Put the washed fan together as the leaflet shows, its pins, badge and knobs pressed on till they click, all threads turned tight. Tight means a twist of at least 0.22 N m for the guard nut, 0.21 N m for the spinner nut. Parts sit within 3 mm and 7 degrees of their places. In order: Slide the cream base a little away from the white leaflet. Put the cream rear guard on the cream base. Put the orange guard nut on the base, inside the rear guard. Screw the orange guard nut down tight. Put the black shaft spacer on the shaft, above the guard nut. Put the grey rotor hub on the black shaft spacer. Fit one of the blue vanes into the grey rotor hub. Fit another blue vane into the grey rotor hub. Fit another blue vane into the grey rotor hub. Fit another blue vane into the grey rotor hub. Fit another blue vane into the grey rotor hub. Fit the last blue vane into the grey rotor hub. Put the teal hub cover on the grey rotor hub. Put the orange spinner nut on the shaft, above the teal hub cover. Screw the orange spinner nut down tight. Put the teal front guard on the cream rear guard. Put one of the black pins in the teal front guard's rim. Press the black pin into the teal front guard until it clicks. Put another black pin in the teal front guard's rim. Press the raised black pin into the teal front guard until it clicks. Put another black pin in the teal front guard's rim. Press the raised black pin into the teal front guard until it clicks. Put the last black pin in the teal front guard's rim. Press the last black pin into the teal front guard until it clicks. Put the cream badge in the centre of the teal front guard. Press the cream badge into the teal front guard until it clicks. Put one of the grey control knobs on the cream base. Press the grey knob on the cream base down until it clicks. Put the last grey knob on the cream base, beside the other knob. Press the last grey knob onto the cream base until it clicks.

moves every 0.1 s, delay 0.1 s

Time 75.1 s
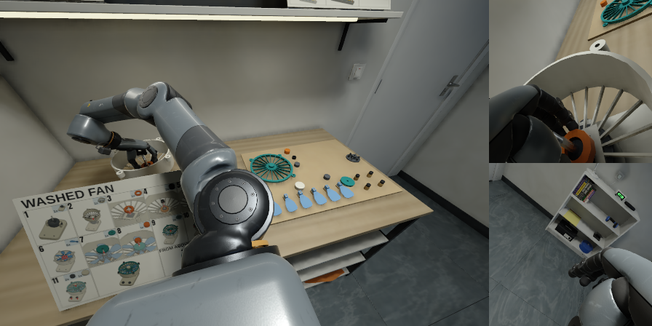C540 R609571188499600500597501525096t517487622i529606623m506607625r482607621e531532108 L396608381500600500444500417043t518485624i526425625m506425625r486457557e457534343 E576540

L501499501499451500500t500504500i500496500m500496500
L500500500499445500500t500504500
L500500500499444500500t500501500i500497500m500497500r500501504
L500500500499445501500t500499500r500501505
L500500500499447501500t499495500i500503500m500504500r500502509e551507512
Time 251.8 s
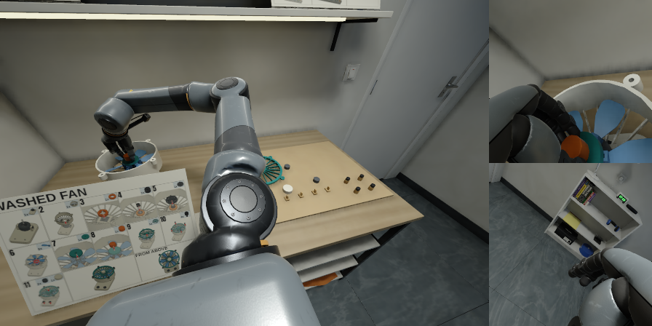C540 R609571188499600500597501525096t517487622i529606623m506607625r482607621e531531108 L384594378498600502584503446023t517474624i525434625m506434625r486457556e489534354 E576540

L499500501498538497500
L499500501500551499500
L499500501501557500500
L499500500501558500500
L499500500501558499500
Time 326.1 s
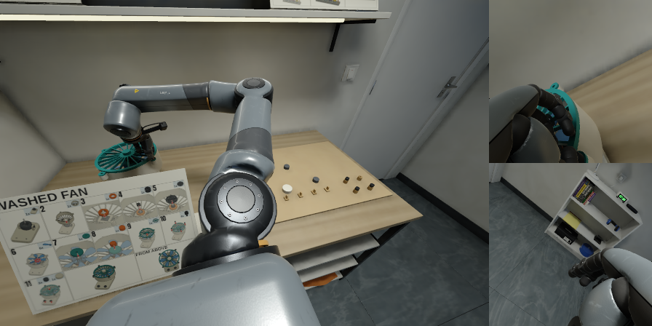C540 R609571188499600500597501525096t517487622i529606623m506607625r482607621e530531110 L409592376498600503552504414004t518468603i525437609m506456574r487460566e504535356 E576540

L499511504t498509508i500497500r500500501
L499503503t498510508
L500493503t498511508m500500501
L507485503t498510507
L517478502t499507504
L536479502501503500500t500498498
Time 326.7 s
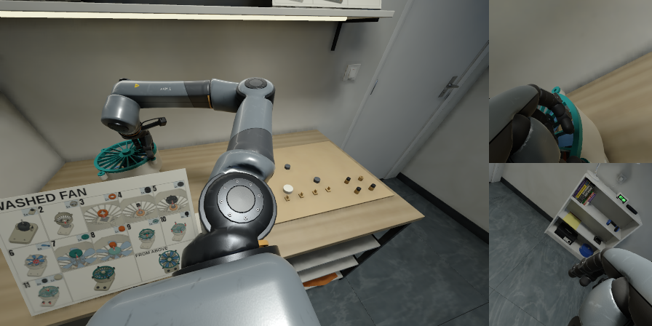C540 R609570188500600500597500525096t517487622i529606623m506607625r482607621e532531108 L412588376498600503551503414016t516478612i526434609m506456575r487460566e509535353 E576540

L552486503500507500500t501495495
L562493504500511500500
L565498503500514500500t501497498
L565502501500518499500
L563503500499522499500
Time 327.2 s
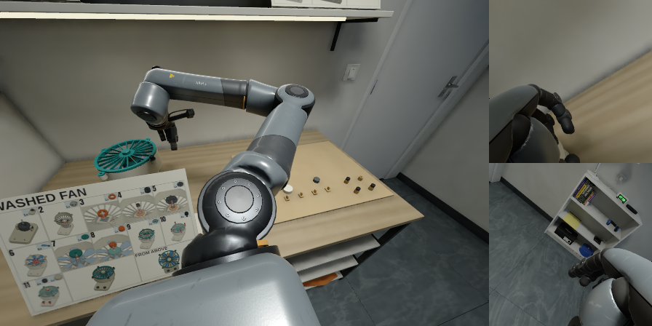C540 R609571188499600500597501525096t517487622i529606623m506607625r482607621e531531108 L441583378498600504535505407012t517474608i526434609m506456575r487459566e535538344 E576540

L562504500499524499500
L563506501500526500500
L564507501500526500500
L563507501500526499500
L563508500500526499500
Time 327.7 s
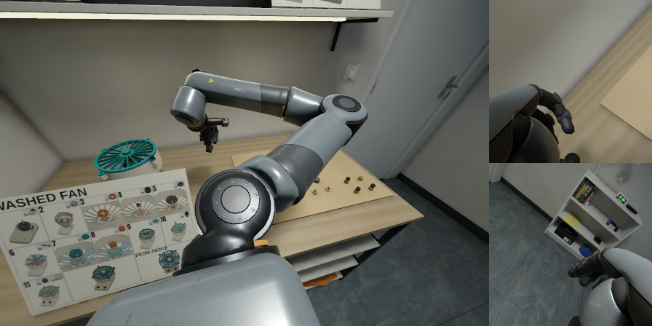C540 R609571188499600500597501525096t517487622i529606623m506607625r482607621e531531108 L475585378499600504491504400012t517473608i526434609m506456575r487459566e553539328 E576540

L563508500499526499500
L562509501499526499500
L562510501500526499500
L562510500500525499500e513501470
L562510500500525499500e511499471
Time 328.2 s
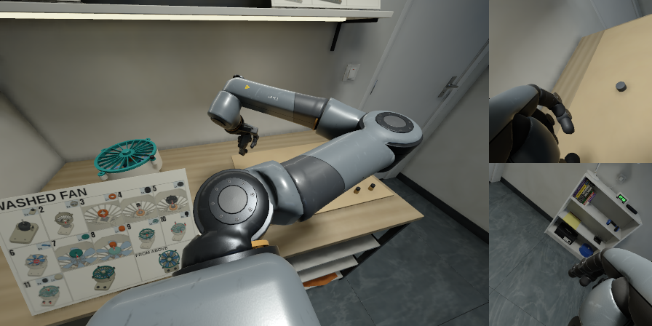C540 R609571188499600500597501525096t517487622i529606623m506607625r482607621e531531108 L509590379502600503446504416012t517473608i526434609m506456575r487459566e563540310 E576540

L561510500500525500500e509502474
L562510501500526500500e507506479
L562511501500526499500e505505484
L561513501500525499500e503506489
L560513501500525499500e503506490
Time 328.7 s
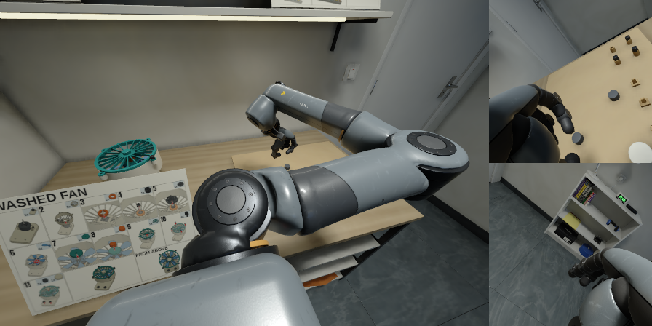C540 R609571188499600500597501525096t517487622i529606623m506607625r482607621e531531108 L542596379503600502413503450012t517473608i526434609m506456575r487459566e567543299 E576540

L561513500500525499500e502508494
L561513500500525499500e501509498
L561514501501525500500e500508503
L560515502501524500500
L560516502500522499500
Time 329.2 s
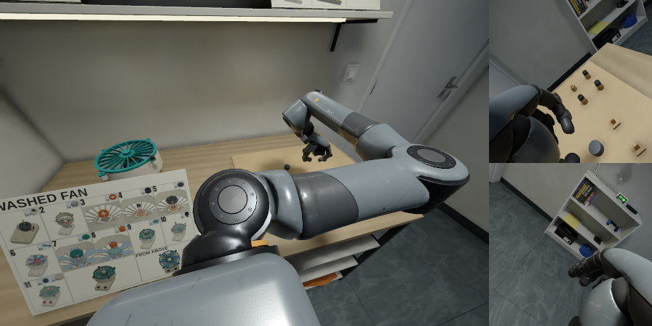C540 R609571188499600500597501525096t517487622i529606623m506607625r482607621e531531108 L576604379503600500400503495012t517473608i526434609m506456575r487459566e567548299 E576540

L560518502500519499500
L561520502501516499500e495510518
L557522503501511499500
L550523503501507499500
L534522504501503499500
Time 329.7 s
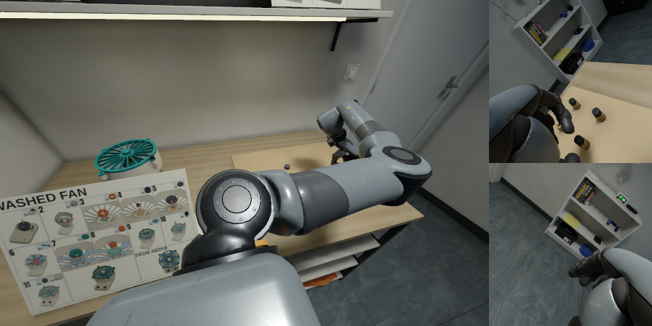C540 R609571188499600500597501525096t517487622i529606623m506607625r482607621e531531108 L607615380503600499403503525012t517473608i526434609m506456575r487459566e564555309 E576540

L519519504
L508511504
hold
L499499501500500499500
hold
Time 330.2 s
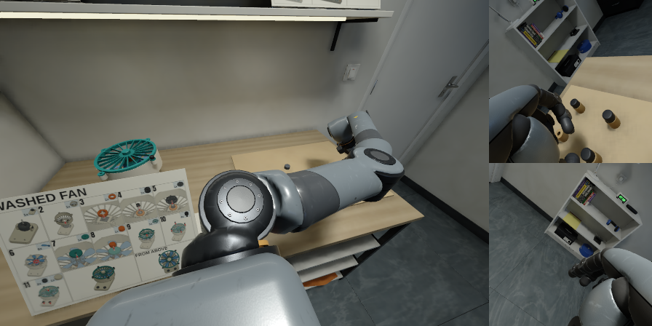C540 R609571188499600500597501525096t517487622i529606623m506607625r482607621e531531108 L615621381503600499404503527012t517473608i526434609m506456575r487459566e563558312 E576540

hold
L501507500
L501513499
L500519499
L500520500
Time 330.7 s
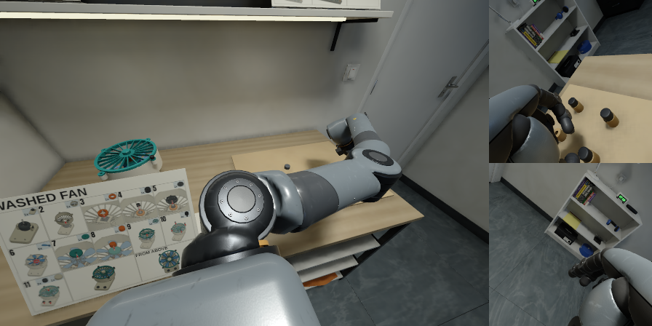C540 R609571188499600500597501525096t517487622i529606623m506607625r482607621e531531109 L615625381504600499404504527012t517473608i526434609m506456575r487459566e562560313 E576540

L500517500
L500512500
L500506500
hold
hold
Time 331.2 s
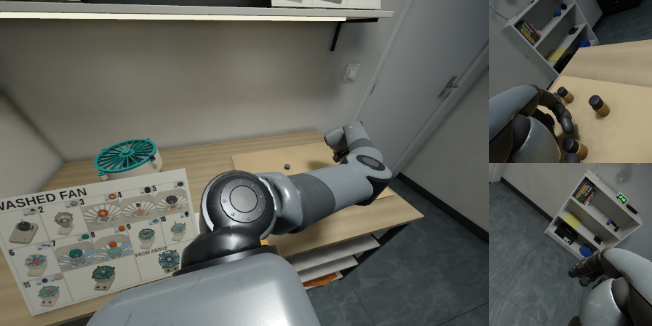C540 R609571188499600500597501525096t517487622i529606623m506607625r482607621e531531109 L615632380504600499404504527012t517473608i526434609m506456575r487459566e561563314 E576540

Lt500498499i500502500
Lt500496499i500505500
Lt500496500
Li500505500
Lt500502500i500505500
Lt500503500i500505500
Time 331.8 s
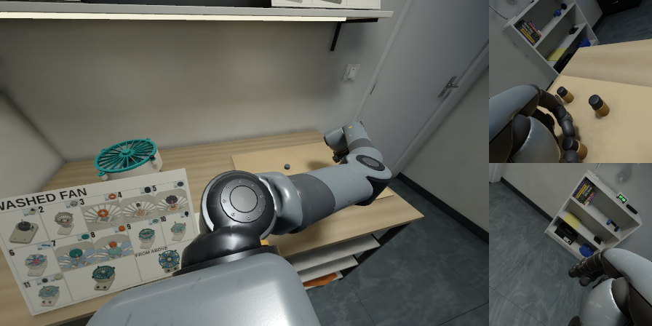C540 R609571188499600500597501525096t517487622i529606623m506607625r482607621e531531108 L615632380504600499404504527005t517470608i525440609m506456575r487459566e561563314 E576540

Lt500502500i500500499
Lt500498499i500501499m500500499
Lt501495498i500503498m500500497r500500497
Lt501494498i500504498
Lt501495499i500504499m500500497r500500497
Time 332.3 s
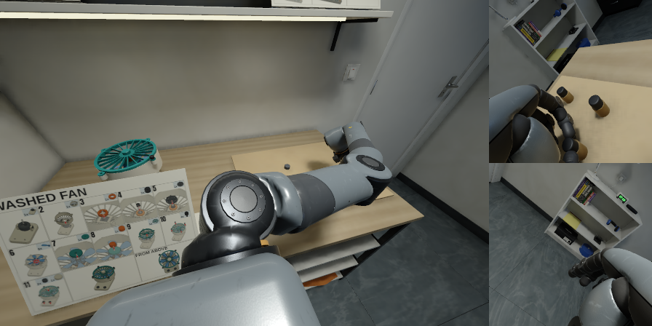C540 R609571188499600500597501525096t517487622i529606623m506607625r482607621e531531108 L615632380504600499404504527004t517470607i525443608m506456573r487459565e561563314 E576540

Li500505498m500500497r500500497
Lt501495499m500500497r500500497
Lt501494498i500506497m500500497r500500497
Lm500500497r500500497
L500499500m500500497
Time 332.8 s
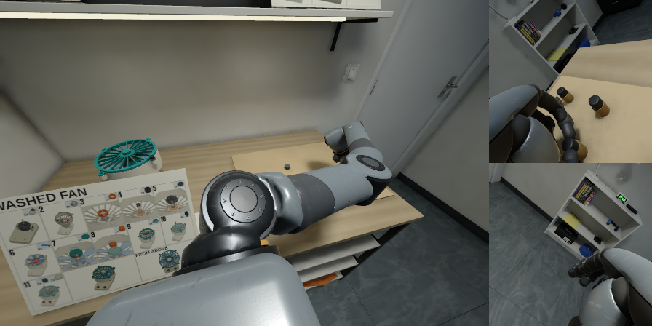C540 R609571188499600500597501525096t517487622i529606623m506607625r482607621e531531109 L615632380504600499404504527003t517469607i525443608m506456569r487459560e561563314 E576540

L500493500m500500497r500499497
L499484500
L492476502500499500500m500500497e504485495
L482472504m500499498r500499499
L465471507500496500500
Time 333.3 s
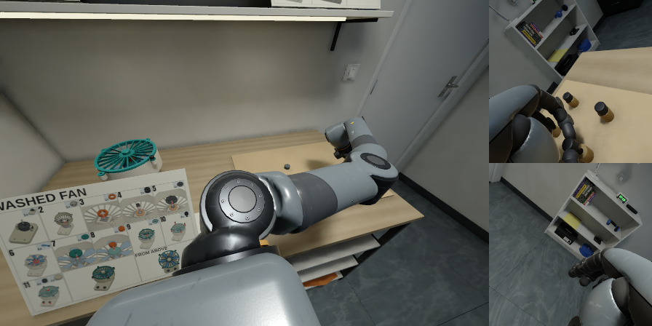C540 R609571188499600500597501525096t517487622i529606623m506607625r482607621e531531108 L613624381504600499404504526003t517469607i525443608m506456564r487458557e563558312 E576540

L449473510500493501500
L440477511499489501500e504485492
L438481511499485500500
L436484510499481500500
L436486510499478501500
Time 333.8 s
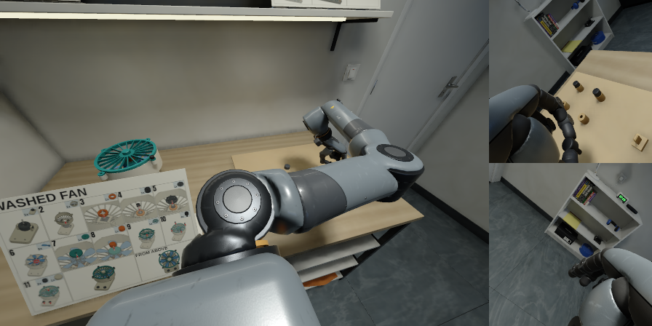C540 R609571188499600500597501525096t517487622i529606623m506607625r482607621e531531109 L585611386504600500400504507003t517469607i525443608m506455563r486458556e565551307 E576540

L437487510499475501500e500490503
L438488510499474500500e498489505
L436489509499474500500e497491507
L437490509499474501500e496495510
L438490509499474501500e494496515
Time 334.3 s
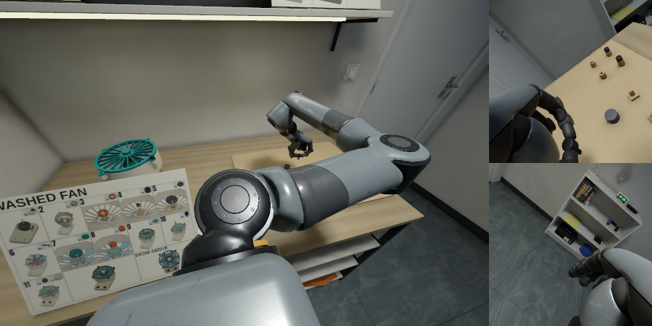C540 R609570188499600500597501525096t517487622i529606623m506607625r482607621e531531109 L551604391505600501408505461003t517469607i525443608m506455563r486458556e564546311 E576540

L437491509499474500500e492495518
L438491508500475500500e491496519
L438491507500475501500e490496519
L437491507500474501500
L438492507500474500500
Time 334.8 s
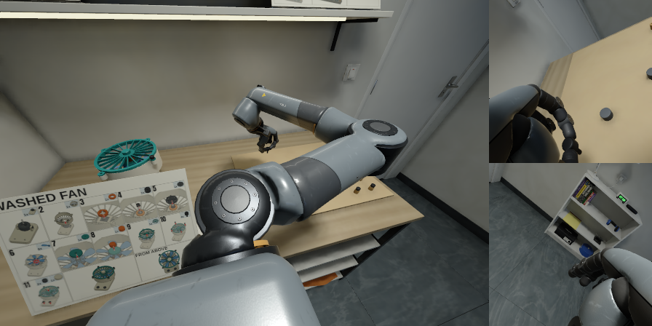C540 R609570188499600500597501525096t517487622i529606623m506607625r482607621e531531109 L517599395504600502437504423003t517469607i525443608m506455563r486458556e558544321 E576540

L437492507500474500500
L437492507499474500500
L437492507500474500500e479499526
L437493507500474500500e478500525
L438493506500474500500e476501524
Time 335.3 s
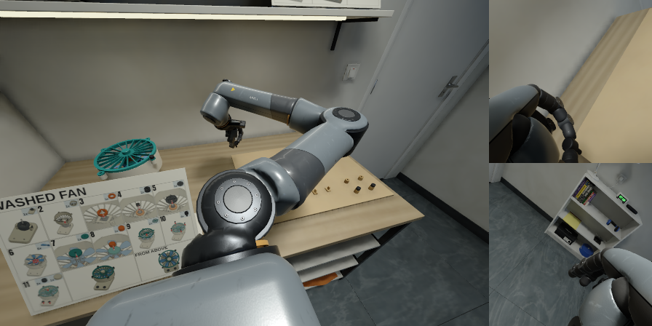C540 R609571188499600500597501525096t517487622i529606623m506607625r482607621e531531108 L483595399504600504481504402003t517469607i525443608m506455563r486458556e547545336 E576540

L437493505500474501500e474502523
L437493506500475501500e473503522
L437493506500474501500e470501521
L437493505500474500500e468502520
L438494505501475500500e467502518
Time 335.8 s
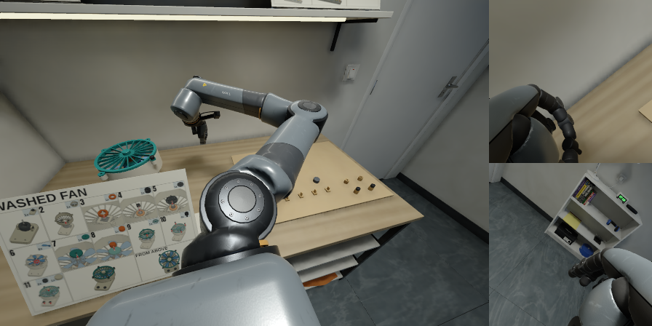C540 R609571188499600500597501525096t517487622i529606623m506607625r482607621e531531108 L448591402502600504529504404003t517469607i525443609m506455563r486458556e530545348 E576540

L437494505501476501500t501495499i500507496e463501517
L435494505500477501500e458501516
L435494505500480501500e454500514
L434494505500484501500
L437495505501489501500
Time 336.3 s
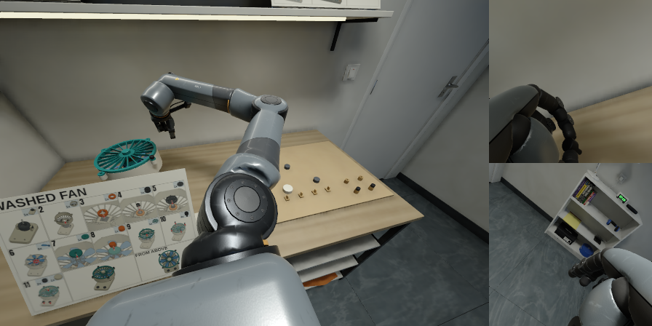C540 R609571188499600500597501525096t517487622i529606623m506607625r482607621e531531108 L413588404500600505565504424004t517469607i525443608m506455563r486458556e506544356 E576540

L443497504501493501500
L456499503500496501500
L471501503
L487501503501500501500
hold
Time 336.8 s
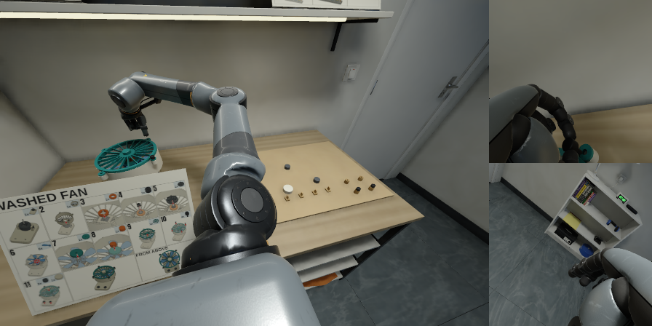C540 R609571188499600500597501525096t517487622i529606623m506607625r482607621e531531109 L389587405500600505572504431004t517469607i525443608m506455563r486458556e487540355 E576540

L501501502
hold
L500500500
L500500500500500501500
L502503501499500502500
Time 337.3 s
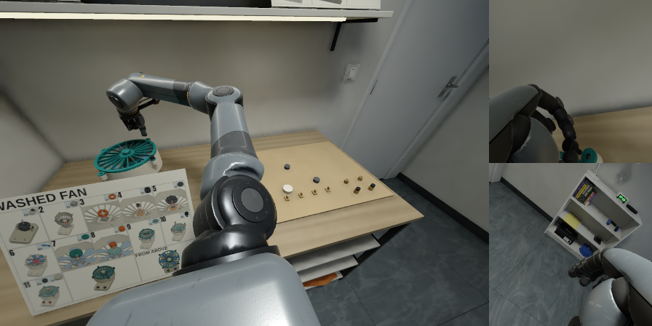C540 R609571188499600500597501525096t517487622i529606623m506607625r482607621e531531108 L389587406499600506572505431004t517469607i525443608m506455563r486458556e487540356 E576540

L504506501498500504500
L503508501
L501509501
L499507500
L499504500
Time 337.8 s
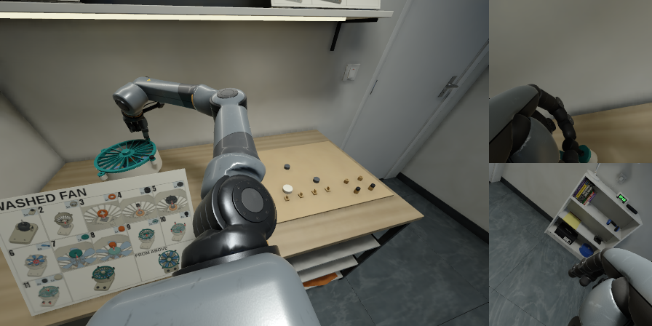C540 R609571188499600500597501525096t517487622i529606623m506607625r482607621e531531108 L390590406495600504572507431004t517469607i525443608m506455563r486458556e489541356 E576540

L500503500
L500503500
hold
L500501500
hold
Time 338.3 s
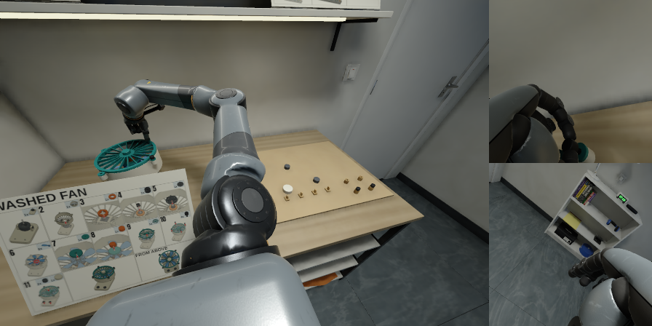C540 R609571188499600500597501525096t517487622i529606623m506607625r482607621e531531108 L389592406495600504572507431003t517469607i525444608m506455563r486458556e489541356 E576540

hold
L500504500
L500507500
L500507500
hold
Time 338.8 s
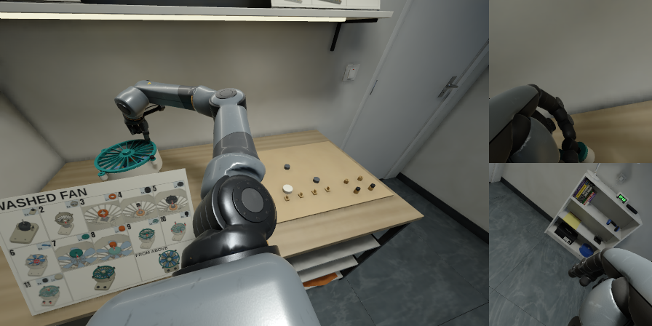C540 R609571188499600500597501525096t517487622i529606623m506607625r482607621e531531109 L389593406495600504572507431004t517470607i525444608m506455563r486458556e489542356 E576540

hold
hold
L500501500t501497499i500503498
Lt500500499i500501500
L500500500t500501500i500499500
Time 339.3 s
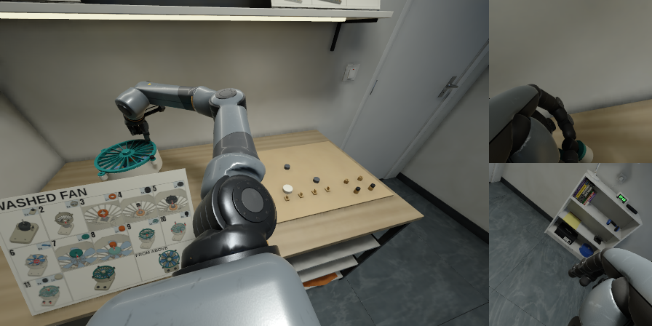C540 R609571188499600500597501525096t517487622i529606623m506607625r482607621e531531109 L390593406495600504572507431004t517470607i525443608m506455563r486458556e489542356 E576540

L500498500t500502500i500498500
L500492501t500503500i500498500
L499485501i500498500
L497486505
L494492509t500499500i500497500m500501504r500501504
L494501508t500498500i500497500m500500506r500502506
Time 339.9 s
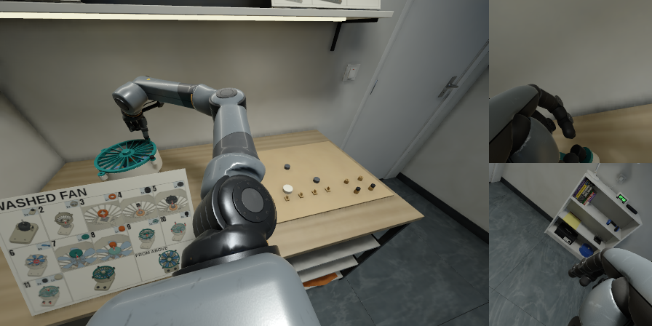C540 R609571188499600500597501525096t517487622i529606623m506607625r482607621e531531109 L389588408495600504572506431009t516473607i525440608m506455564r486458556e487541356 E576540

L497508505t501498501m500500506r500502507
L499512502m500500506r500501506
L500513500i500499501m500501505
L501517500
L500520502
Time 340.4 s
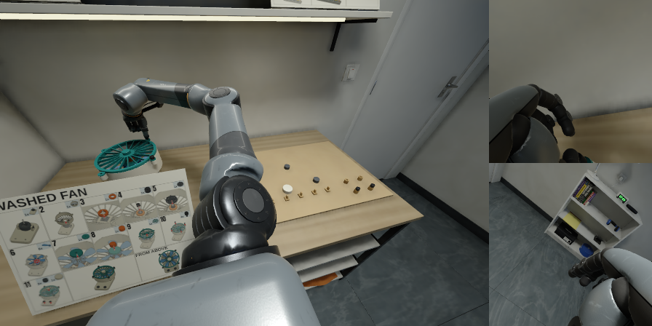C540 R609571188499600500597501525096t517487622i529606623m506607625r482607621e530531109 L387591409495600504572507431005t519469605i525437609m506456573r487460565e484541356 E576540

L499518504
Lt498503505
L500514504t497504506
hold
L500512504t497508507i500498500
L500504504t496509507m500500501r500500501
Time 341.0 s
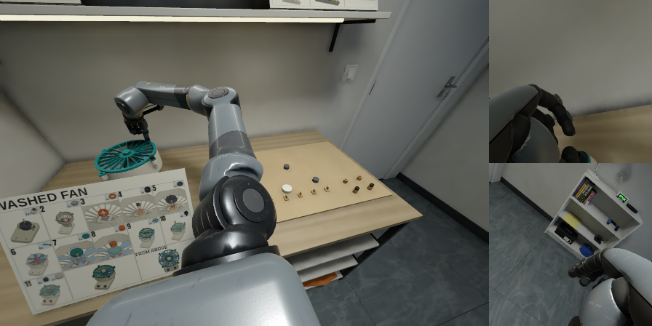C540 R609571188499600500597501525096t517487622i529606623m506607625r482607621e530531110 L387592409495600504572507431005t519468604i525437609m506456574r487460566e484541357 E576540

L501495504t496510507i500498500
L507487501t497510506
L517483497t498508503
L536485492500503501500t501500499
R501501498 L553492491500506500500t502496497
